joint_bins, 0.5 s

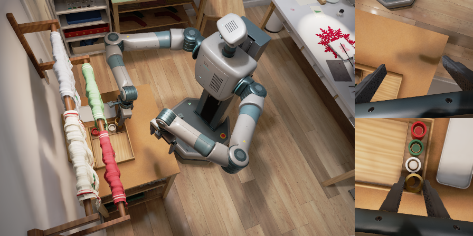R joints 89 38 -88 109 -106 92 -86, 635 -194 92, 24 -10 -97, -40 -92 0, 41. L joints 101 27 -85 101 -79 98 -105, 578 93 211, 0 0 -100, 0 100 0, 128. Torso joints 589. Base. Camera 983 412 1448, -40 -26 -88, -72 68 13

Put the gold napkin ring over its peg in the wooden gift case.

126 126 126 127 125 127 130 70 128 128 128 128 128 128 128 255 128 128 128 128
